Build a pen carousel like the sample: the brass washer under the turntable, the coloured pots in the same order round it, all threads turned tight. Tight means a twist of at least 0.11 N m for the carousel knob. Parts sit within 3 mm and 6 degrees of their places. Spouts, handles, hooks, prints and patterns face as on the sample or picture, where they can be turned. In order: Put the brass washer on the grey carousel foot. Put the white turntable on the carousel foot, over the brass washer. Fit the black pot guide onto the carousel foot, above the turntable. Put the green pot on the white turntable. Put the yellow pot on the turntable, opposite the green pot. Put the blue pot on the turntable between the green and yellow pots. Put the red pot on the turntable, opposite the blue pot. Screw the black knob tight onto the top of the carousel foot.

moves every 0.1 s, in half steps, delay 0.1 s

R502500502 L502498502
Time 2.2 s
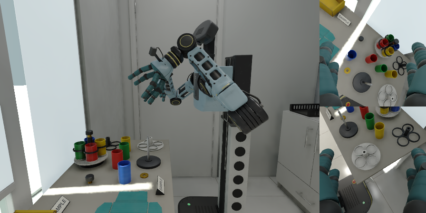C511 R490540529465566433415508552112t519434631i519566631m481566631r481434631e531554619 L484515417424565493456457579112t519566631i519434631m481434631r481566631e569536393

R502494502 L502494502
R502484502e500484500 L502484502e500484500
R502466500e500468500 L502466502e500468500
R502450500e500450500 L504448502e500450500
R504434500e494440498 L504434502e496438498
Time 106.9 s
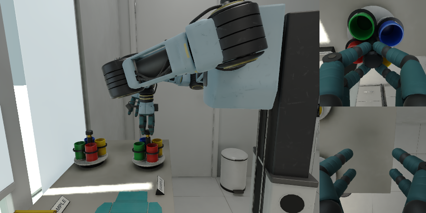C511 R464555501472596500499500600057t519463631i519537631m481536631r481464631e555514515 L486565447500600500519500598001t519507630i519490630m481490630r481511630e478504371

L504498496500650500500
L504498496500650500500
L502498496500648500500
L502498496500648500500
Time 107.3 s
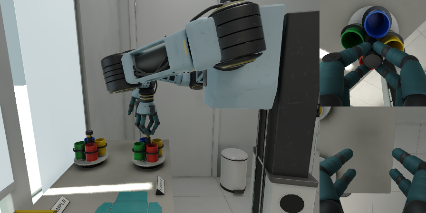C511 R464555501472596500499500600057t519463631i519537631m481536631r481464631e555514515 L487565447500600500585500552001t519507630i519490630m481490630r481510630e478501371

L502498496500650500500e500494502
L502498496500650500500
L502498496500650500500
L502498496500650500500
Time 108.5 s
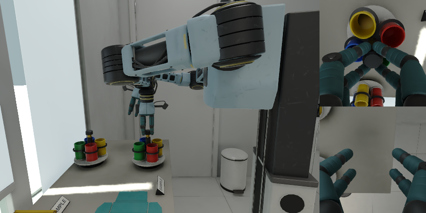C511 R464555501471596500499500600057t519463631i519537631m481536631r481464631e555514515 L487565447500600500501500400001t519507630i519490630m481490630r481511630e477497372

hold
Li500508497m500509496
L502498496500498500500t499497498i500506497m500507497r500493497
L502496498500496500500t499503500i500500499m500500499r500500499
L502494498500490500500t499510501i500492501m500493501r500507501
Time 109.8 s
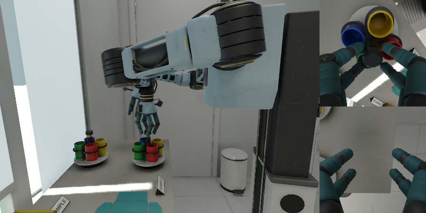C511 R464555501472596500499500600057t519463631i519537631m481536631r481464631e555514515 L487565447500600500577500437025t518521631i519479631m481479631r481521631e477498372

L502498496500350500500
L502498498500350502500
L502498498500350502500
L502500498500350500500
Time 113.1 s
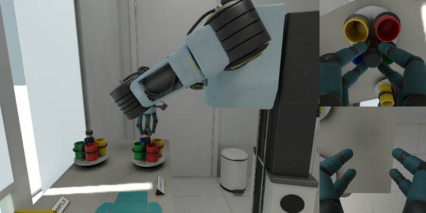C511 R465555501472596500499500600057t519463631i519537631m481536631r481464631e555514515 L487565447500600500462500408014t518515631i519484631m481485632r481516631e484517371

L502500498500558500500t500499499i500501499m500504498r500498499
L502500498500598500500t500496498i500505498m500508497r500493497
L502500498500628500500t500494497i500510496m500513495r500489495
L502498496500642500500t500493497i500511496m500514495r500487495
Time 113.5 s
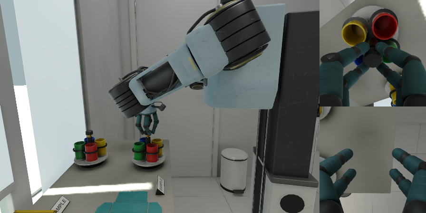C511 R464555501472596500499500600057t519463631i519537631m481536631r481464631e555514515 L487565447500600500439500421008t518511631i519488630m481488631r481513631e483515371

L502498496502648500500t500492497i500511495m500514494r500487494
L502498496502650500500t500492496i500512494m500515493r500486493e490480500
L502498496502650500500
L502496498500650500500i500511495r500486494
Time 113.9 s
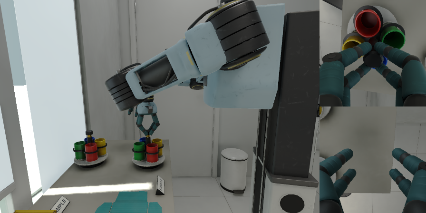C511 R464555501472596500499500600057t519463631i519537631m481536631r481464631e555514515 L487565447500600500401500489003t519510630i519491629m481490630r481512630e481511370

L502496498500650500500
L502496498500650502500
L502496498502650500500
L502496498502650500500
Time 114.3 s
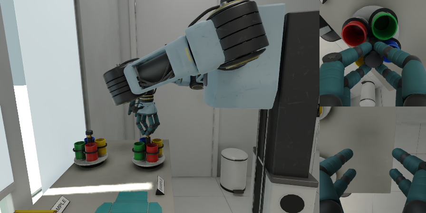C511 R464555501472596500499500600057t519463631i519537631m481536631r481464631e555514515 L487565447500600500425500566002t519509629i519491629m481491630r481511630e479508371

L502496498500650500500
L502496498500650500500
L502496498500650500500
L502496498502650500500
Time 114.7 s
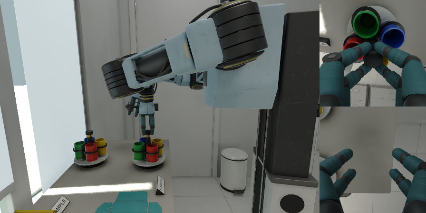C511 R464555501472596500499500600057t519463631i519537631m481536631r481464631e555514515 L487565447500600500498500600002t519509629i519491629m481491630r481511630e478504371

L502496498502650500500e498492502
L504498498502650500500
L504498498500650500500
L504498498500650500500
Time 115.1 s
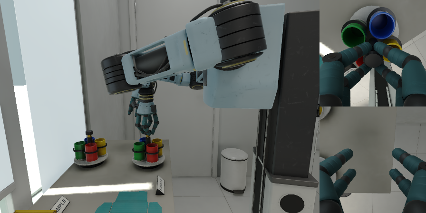C511 R464555501472596500499500600057t519463631i519537631m481536631r481464631e555514515 L486565447500600500573500569002t519509629i519491629m481491630r481511630e478502371

L504496498500648500500
L504496498500648500500
L504498496500650500500
L504498496500650500500
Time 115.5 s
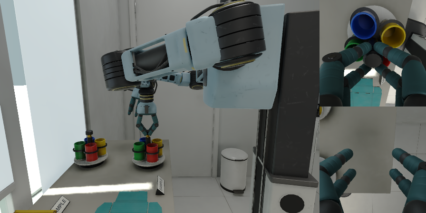C511 R464555501472596500499500600057t519463631i519537631m481536631r481464631e555514515 L486565447500600500600500493002t519509629i519491629m481491630r481511630e477500372

L504498496500650500500
L504498496500650498500
L504496496500650498500
L502498496500642498500
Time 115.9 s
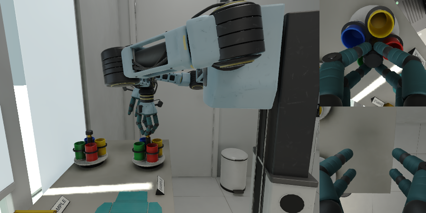C511 R464555501472596500499500600057t519463631i519537631m481536631r481464631e555514515 L487565447499600500562500422002t519509629i519491629m481491630r481511630e477498372

L502498496500604500500
hold
L502496496500524500500
hold
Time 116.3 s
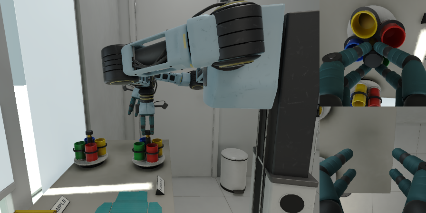C511 R465555501472596500499500600057t519463631i519537631m481536631r481464631e555514515 L487565447500600500503500400002t519509629i519491629m481491630r481511630e477496372

hold
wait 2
L502496496500496500500t499495498i500509496m500511495r500489495
L502496496500492500500t499502500i500501499m500502498r500497498
L502496496500486500500t499509501i500492501m500492500r500506500
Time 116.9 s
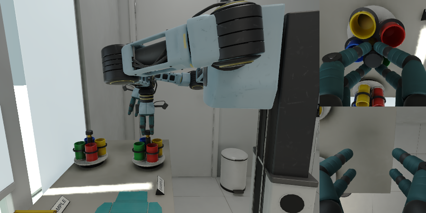C511 R464555501472596500499500600057t519463631i519537631m481536631r481464631e555514515 L487565447500600500500500400002t519509629i519491629m481491630r481511630e477496372

L502496496500476500500t499511502i500489502m500489501r500510501
L502496496500440500500t499511502i500488502m500489501r500510501
L502498496500400500500t500506501i500492501m500491501r500508501e502512500
L502498498500370500500t500502500i500497500m500497500r500503500
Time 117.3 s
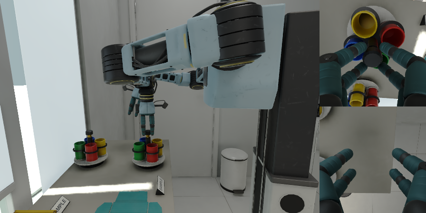C511 R465555501471596500499500600057t519463631i519537631m481536631r481464631e555514515 L487565447500600500514500401021t518519631i519482631m481482631r481518631e477496372

L502500498500356500500
L500498498500352500500t500499500i500501500m500501500r500499500
L500498498500352500500
L502498496500350500500
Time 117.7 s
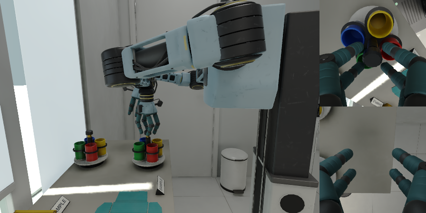C511 R464555501472596500499500600057t519463631i519537631m481536631r481464631e555514515 L487565447500600500578500437026t518521631i519479631m481479631r481521631e477498372

L502500496500350500500
L502500496500350502500
L502498498500350502500e504518498
L502498498500350500500
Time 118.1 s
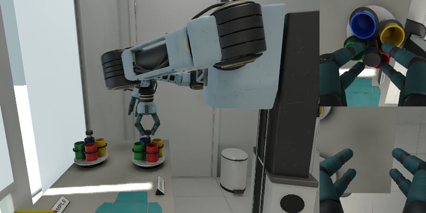C511 R465555501472596500499500600057t519463631i519537631m481536631r481464631e555514515 L487565447500600500599500515025t518521631i519479631m481479631r481521631e477500371

L502498498500350500500
L500500498500350500500
L502500498500352500500
L502500498500352500500
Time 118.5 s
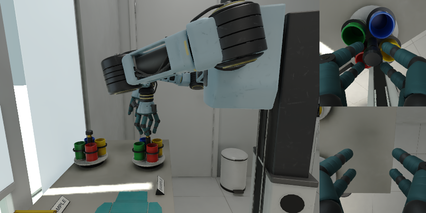C511 R465555501472596500499500600057t519463631i519537631m481536631r481464631e555514515 L487565447500600500556500583025t518521631i519479631m481479631r481521631e478502371

L502498496500350500500
L502498496500350500500
L502500496500350500500e508522500
L502498498500350500500
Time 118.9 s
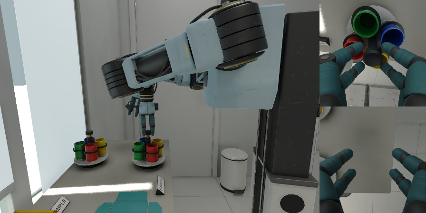C511 R465555501471596500499500600057t519463631i519537631m481536631r481464631e555514515 L487565447500600500476500597025t518521631i519479631m481479631r481521631e478505371

L502498498500350500500
L502498498500350500500
L502500498498350500500
L500500498498352500500
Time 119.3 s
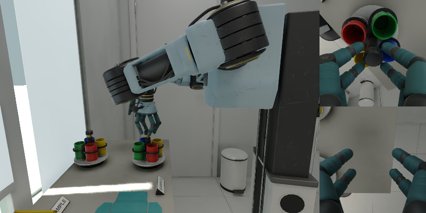C511 R465555501472596500499500600057t519463631i519537631m481536631r481464631e555514515 L487565447500600500412500548025t518521631i519479631m481479631r481521631e479508370

L502500498500352500500
L502500496500350500500e514530500
L502498496500350500500
L502498496500350500500
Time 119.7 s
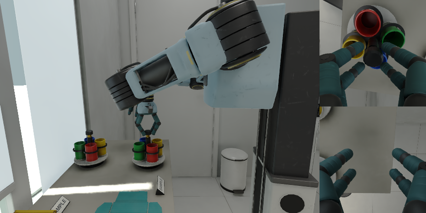C511 R465555501472596500499500600057t519463631i519537631m481536631r481464631e555514515 L487565447500600500405500468025t518521631i519479631m481479631r481521631e481512371

L502498498500358500500
L502500498500396500500
hold
hold
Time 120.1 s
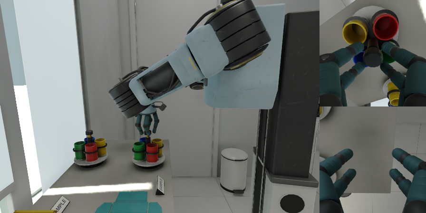C511 R465555501471596500499500600057t519463631i519537631m481536631r481464631e555514515 L487565447500600500455500411025t518521631i519479631m481479631r481521631e483516371

hold
hold
hold
Lt500495500i500505500m500505500r500496500
L500498498500504500500
